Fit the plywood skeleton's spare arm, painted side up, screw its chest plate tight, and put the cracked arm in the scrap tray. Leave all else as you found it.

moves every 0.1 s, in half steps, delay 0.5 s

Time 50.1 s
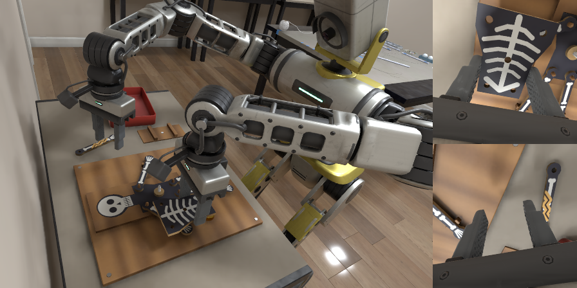C536 R453609386500600499412501547045e482550452 L506606344500600500451500587055e575545326

L493516510
R500500500
hold
hold
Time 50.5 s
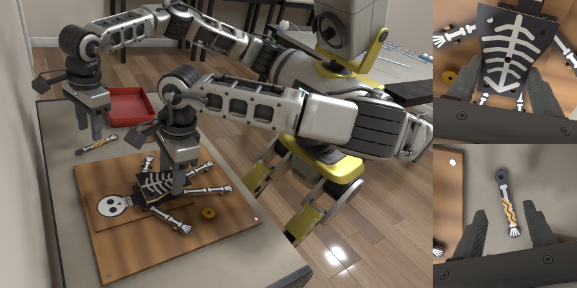C536 R443611392501600500421501562045e482551453 L495609359500600500451500587055e564547338

L500506497
L500514497
L500518497
L500516500
L500516503
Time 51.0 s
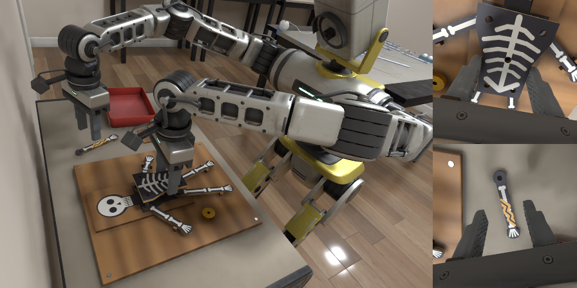C536 R443611392500600500421500561045e482551453 L494611360500600500451500587055e563549338

L500516500
L500510500
hold
hold
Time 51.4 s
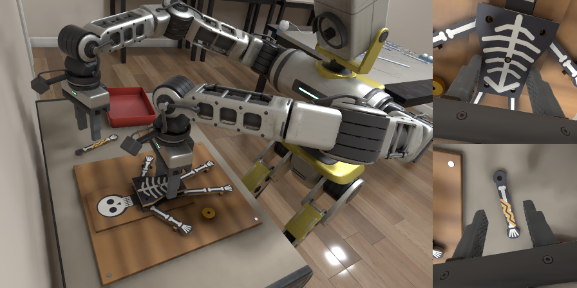C536 R443611392500600500421500561045e482551453 L494615360500600500451500587055e563550338

L500500500500500500515
hold
hold
hold
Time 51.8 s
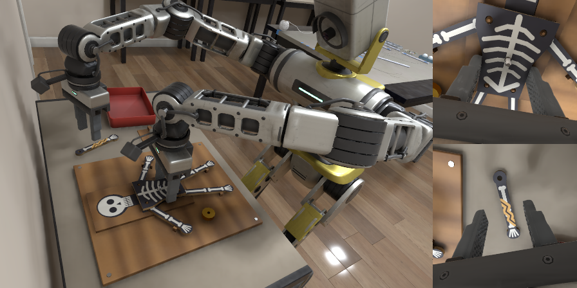C536 R443611392500600500421500561045e482551453 L494617360500600500451500587055e562552338

L500494500
L500472500500494500500
L503450500500486500485
L517454493500476500500e517464493
L538470485500468500500
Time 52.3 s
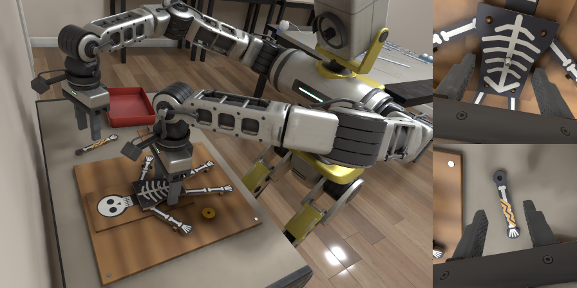C536 R443611392500600500421500561045e482551453 L494617360500600500451500587070e562552338

L553486477500464500500
L563496474501462498500
L566502473501462498500
L567502474500462500500
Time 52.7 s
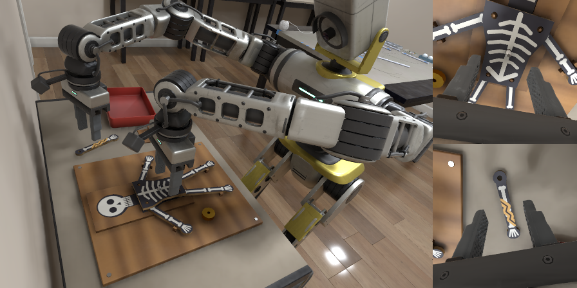C536 R443611392500600500421500561045e482551453 L496609360500600500442500582055e564547337

L563502476500464500500e555478468
L555502478501470498500e546480476
L532502486501482498500e528490485
Le508498496
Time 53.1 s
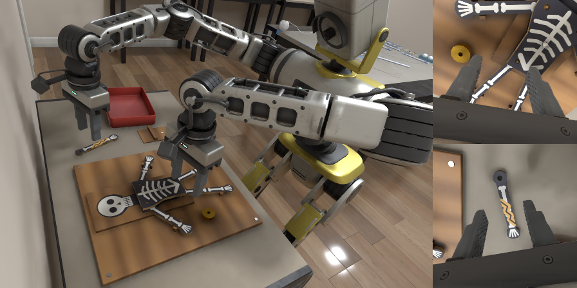C536 R443611392500600500421500561045e482551453 L509607354500600500422500562055e575541328

L500500500
hold
L500502500500498500487
L496514495498490499500
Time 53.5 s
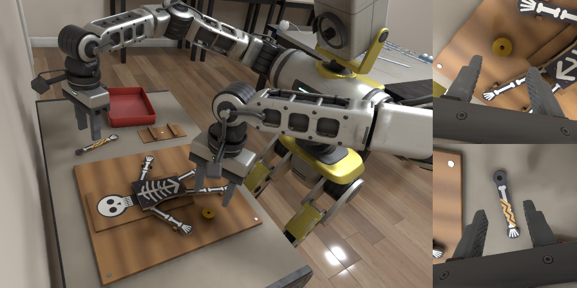C536 R443610392500600500421500561045e482551453 L520608350500600501410499544055e585538322

L494528488498480499500
L494534488500474500500
L495536489500470500500
L496536495500470500500
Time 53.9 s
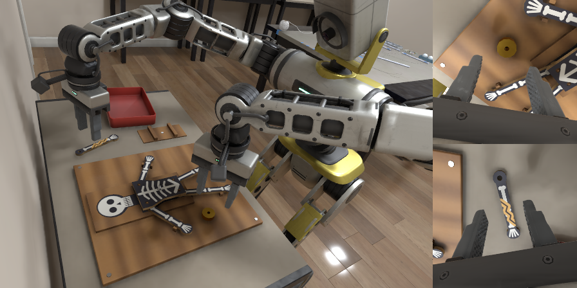C536 R443611392500600500421500561045e482552453 L520608350500600501410500543043e585538322

L500532497500474500500
L500518500500486500500
L500506500
hold
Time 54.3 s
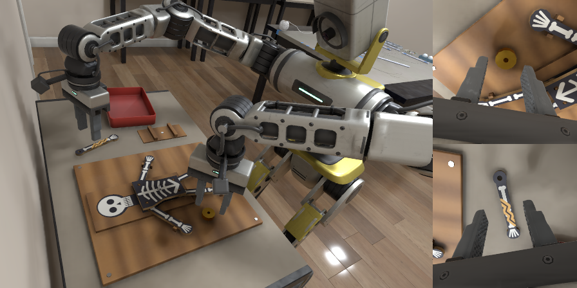C536 R443611392500600500421500561045e482552453 L519615348500600500403500526042e583540322

hold
L500498500500500500460
L500498500500500500460
L500500500500500500460
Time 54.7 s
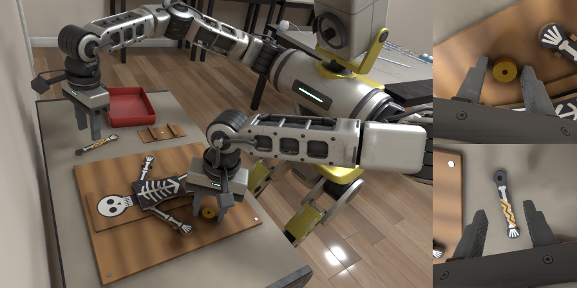C536 R443611392500600500421500561045e482552453 L519619347501600500401500514042e582542322

L500500500500500500490
L500496500500498500490
L500472500500490500490
L497448500499482502500
L485444507499474502500e500470517
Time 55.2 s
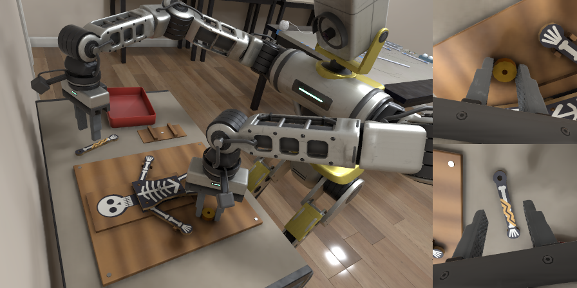C536 R443611392500600500421500561045e482552453 L519619347501600500401501514027e582542322

L472458512500466500500e483476527
L454478519501462498500e463492535
L442492523500462500500e451504541
L437500526500464500500e447512543
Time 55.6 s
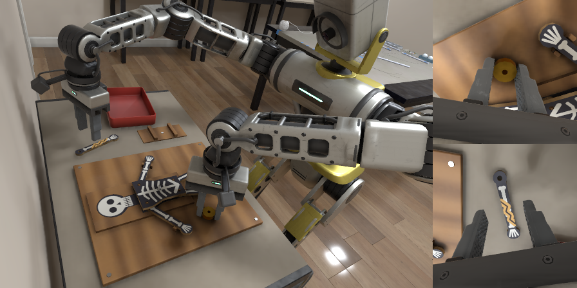C536 R443611392500600500421500561045e482552453 L519615347500600500400500509027e584539322

L437500526500464500500e448514546
L437500526499462502500e450516550
L439504523499464502500e452522550
L452514520502472501500e461524541
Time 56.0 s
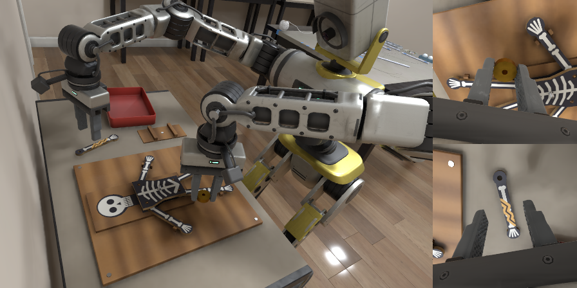C536 R443611392500600500421500561045e482552453 L511607350501600500401501483027e576537330

L466522513500480500500
L483516507499490502500
hold
hold
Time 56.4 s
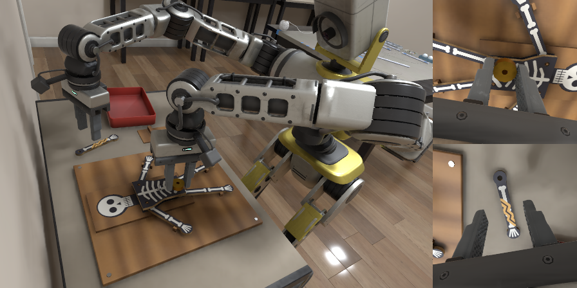C536 R443611392500600500421500561045e482552453 L497607356500600500410500456027e565541340

hold
L500506500
L500512500
L500516500
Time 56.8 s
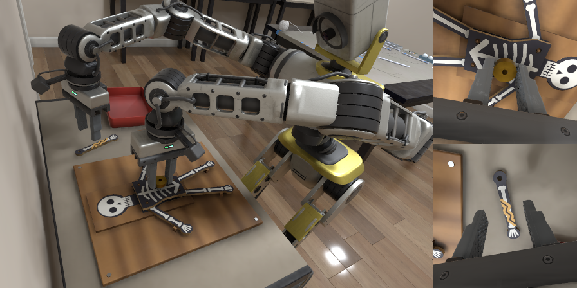C536 R443611392500600500421500561045e482552453 L491611358500600500416500446027e561544344

L500514500
L500508500
hold
L500502500
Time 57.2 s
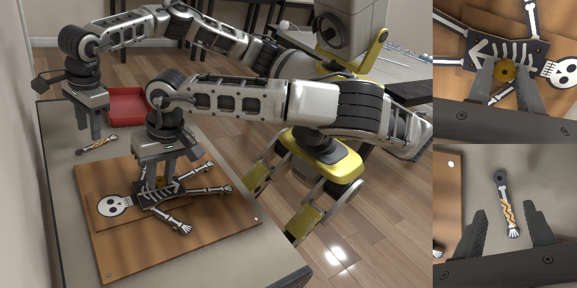C536 R443611392500600500421500561045e482552453 L491612358500600500416500446027e561545344

hold
L500502500500506500500
L500502500500546500500
L500502500500588500500
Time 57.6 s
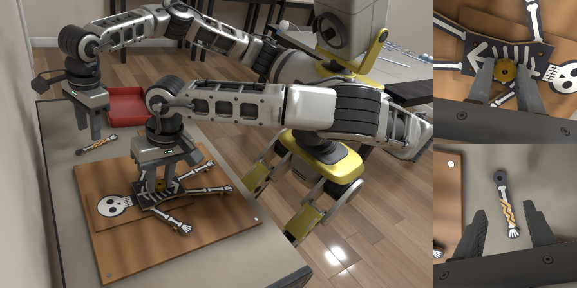C536 R443611392500600500421500561045e482552453 L491614358500600500416500446027e561545344

L500502500500608500500e501512491
L500502500500610500500
L500502500500610500500e500510493
L500502500500612500500
L500502500500612500500
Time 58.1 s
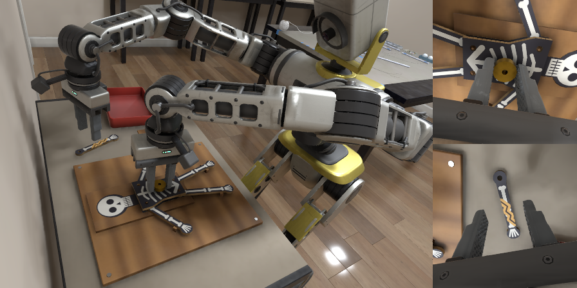C536 R443611392500600500421500561045e482552453 L491614358500600500403500476027e561547343

L501502498500610500500e500512493
L501502498500610500500
L501502498500612500500e499510494
L500502500500612500500
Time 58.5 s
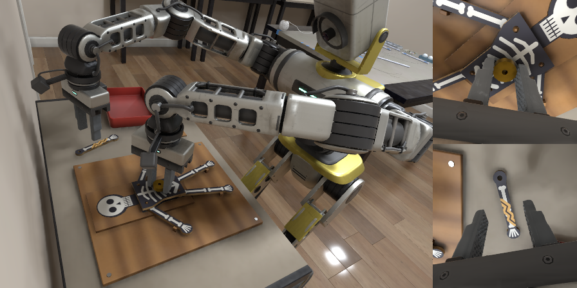C536 R443610392500600500421500561045e482551453 L491614358500600500417500556027e561550341

L500502500500610500500
L500502500500610500500e500506497
L501502498500610500500
L501504498500610500500
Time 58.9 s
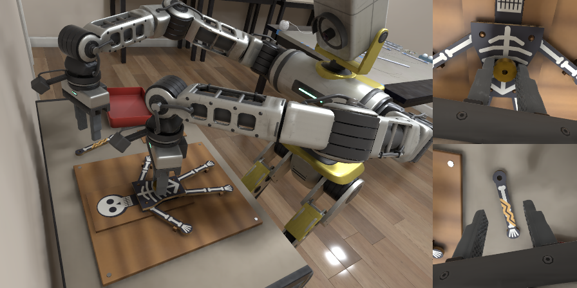C536 R443611392500600500421500561045e482552453 L491614358500600500486500599027e561552340

L501504498500610500500e497510498
L500504500498612499500
L501504498498612499500
L501504498500610500500e500506497
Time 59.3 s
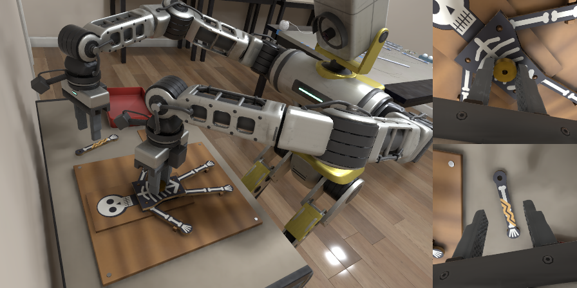C536 R443611392500600500421500561045e482551453 L491614358500600500563500577027e561554339

L501504498500610500500
L500504500500612500500
L500504500500612500500
L500504500500610500500e501504498
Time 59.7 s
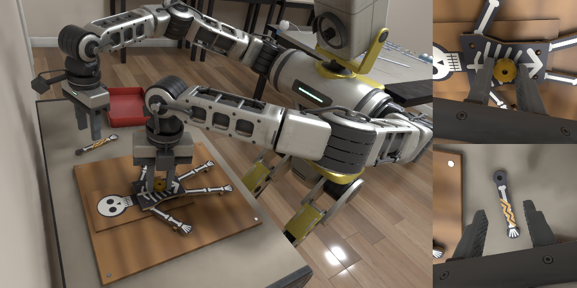C536 R443611392500600500421500561045e482552453 L491614358500600500600500505027e561556338

L501504498500602500511
L500504500500564500500
L498502499500524500500
hold
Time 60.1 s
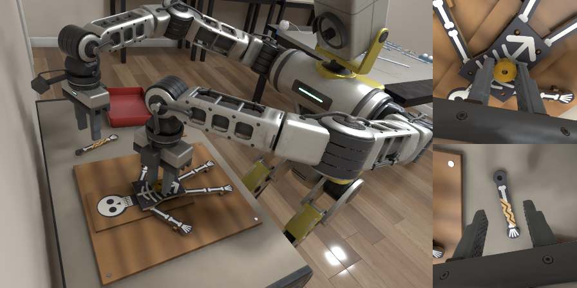C536 R443611392500600500421500561045e482552453 L491614358500600500571500429027e561558338

hold
hold
L502500501500456500500
L500498500500410500500e502492501
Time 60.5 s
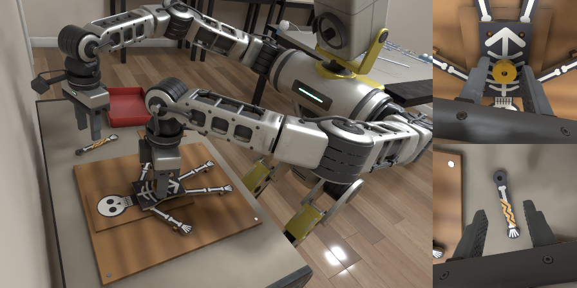C536 R443611392500600500421500561045e482552453 L491614358500600500529500404038e560559338

L500498500500394500500
L500500500500394500500
L500500500500394500500e500490503
L500500500500394500500
L500498500500394500500
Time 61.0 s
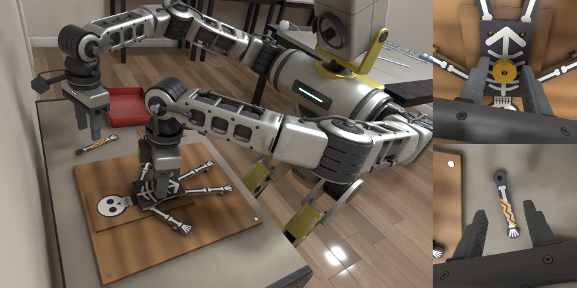C536 R443611392500600500421500561045e482552453 L491614358500600500549500413038e561558338

L500500500500394500500e500492503
L500500500500394500500
L500500500500394500500
L500500500500394500500e499488504
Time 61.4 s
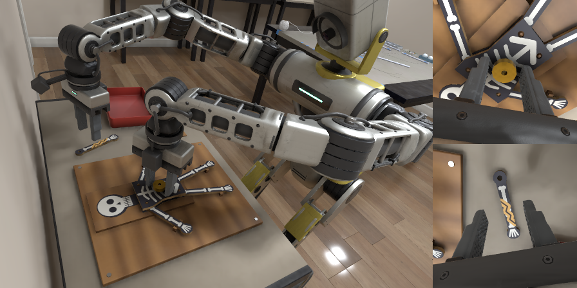C536 R443611392500600500421500561045e482552453 L491614358500600500597500475038e561557338

L500500500500394500500
L500500500500394500500
L500500500500396500500e499490504
L500498500500394500500
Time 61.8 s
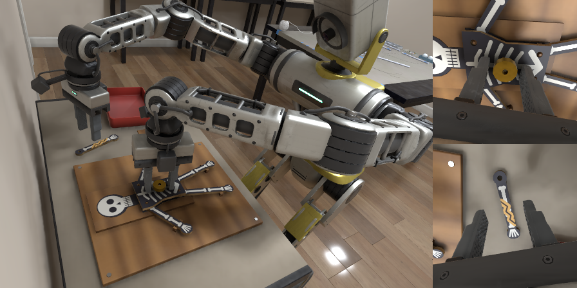C536 R443611392500600500421500561045e482552453 L491614358500600500586500552038e561556339

L500498500500394500500
L500502500500394500500e501488506
L500500500500394500500
L500498500500394500500
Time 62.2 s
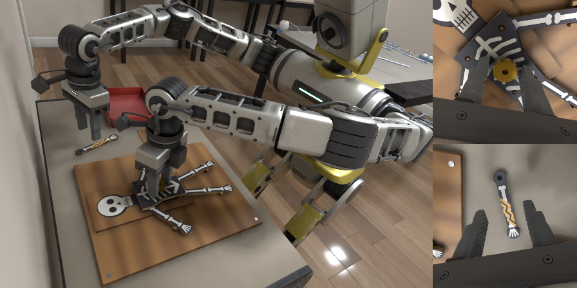C536 R443611392500600500421500561045e482552453 L491614358500600500523500597038e561553339

L500500500500394500500e501490506
L500500500500394500500
L500500500500394500500e501484508
L500500500500394500500
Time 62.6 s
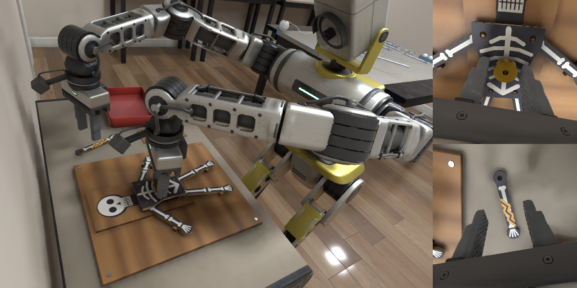C536 R443611392500600500421500561045e482551453 L491614358500600500447500585038e561551341

L500500500500396500500
L500500500500394500500e501486508
L500500500499402502500
L500500500499438502500
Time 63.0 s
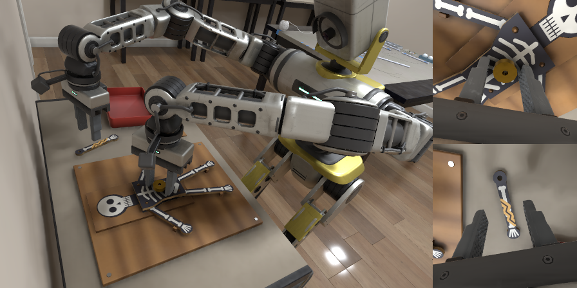C536 R443611392500600500421500561045e482552453 L491614358500600500402500521038e561548342

L500500500
hold
L500500500500500500462
hold
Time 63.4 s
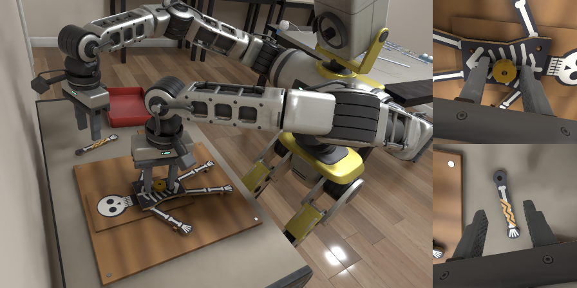C536 R443611392500600500421500561045e482551453 L491614358500600500416500445038e561545344

hold
hold
hold
hold
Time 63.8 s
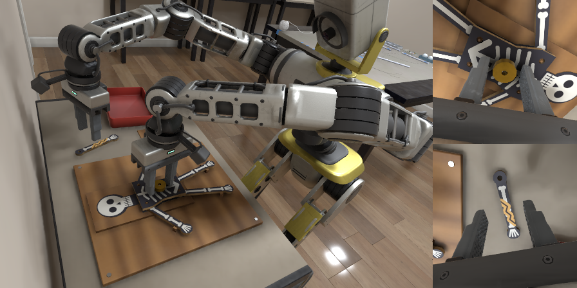C536 R443611392500600500421500561045e482551453 L491614358500600500428500431038e561545344

L500500500500544500500
L500500500500590500500e499510494
L500500500500606500500
L500500500500606500500
L500500500501606498500e499512494
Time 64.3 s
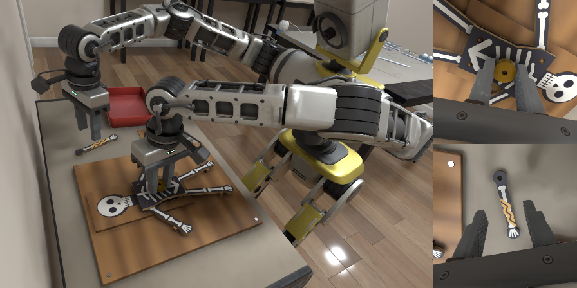C536 R443611392500600500421500561045e482551453 L491614358500600500428500431025e561545344

L500500500500606500500
L500500500500606500500
L500500500500606500500e498510496
L500500500500606500500
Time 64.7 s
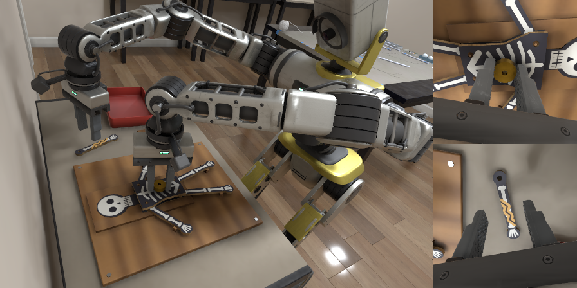C536 R443611392500600500421500561045e482552453 L491614358500600500400500496025e561548342

L500500500500606500500
L501500498500606500500e501508496
L501500498500606500500
L500500500498606499500
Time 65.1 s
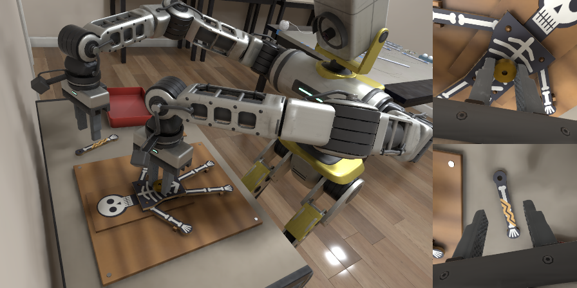C536 R443611392500600500421500561045e482552453 L491614358500600500427500569025e561550341

L500500500498606499500e501508498
L501500498500606500500
L501500498500606500500
L501500498500606500500e500506497
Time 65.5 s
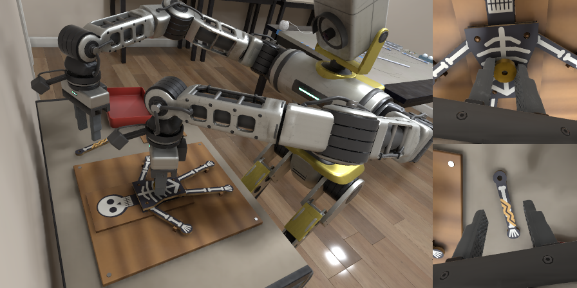C536 R443611392500600500421500561045e482552453 L491614358500600500499500600025e561553340

L501500498500606500500
L501500498500606500500
L501500498500606500500e501504498
L500502497500606500500
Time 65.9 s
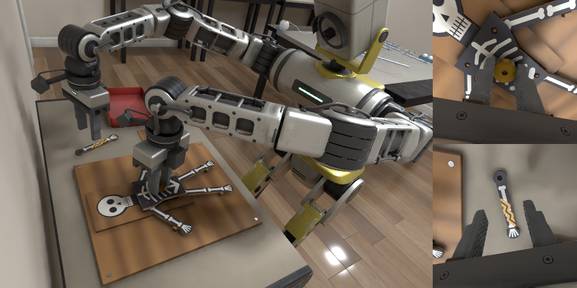C536 R443611392500600500421500561045e482552453 L491614358500600500571500571025e561555339

L500502497500606500500
L500502497500606500500e501506498
L498502499499606502500
L498502499499606502500
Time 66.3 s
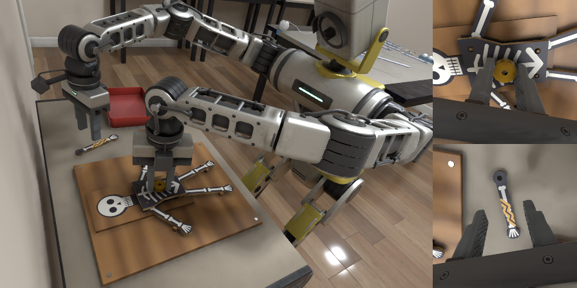C536 R443611392500600500421500561045e482552453 L491614358500600500600500499025e561557338

L498500499500598500513e500504500
L498500499500560500500
L500500500500522500500
hold
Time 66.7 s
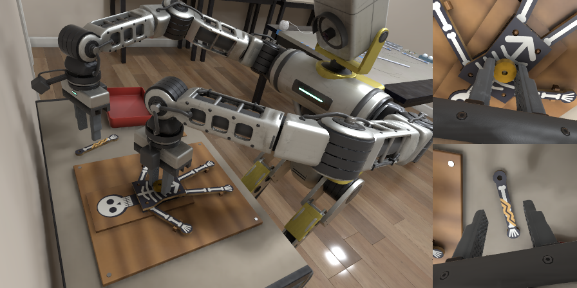C536 R443611392500600500421500561045e482552453 L491614358500600500569500428025e561558338

hold
hold
L500500500500456500500
L500500500500410500500
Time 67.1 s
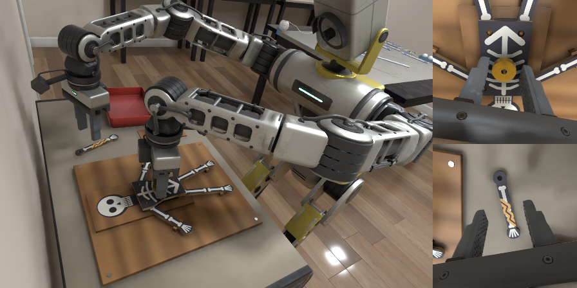C536 R443611392500600500421500561045e482552453 L491614358500600500529500404038e560559338

L500500500500394500500e502492501
L500500500500392500500
L499500502500392500500
L499500502500392500500e500492503
L500500500500394500500
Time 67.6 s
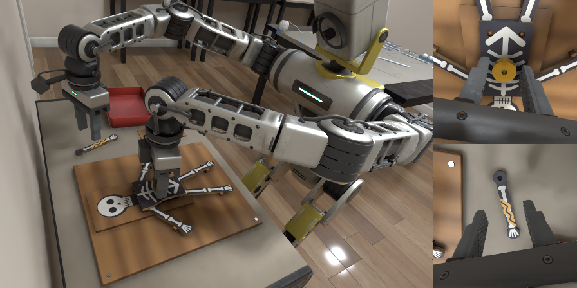C536 R443611392500600500421500561045e482552453 L491614358500600500549500413038e560559338

L500500500500394500500e503486502
L500500500500392500500
L500500500500392500500
L500500500500392500500
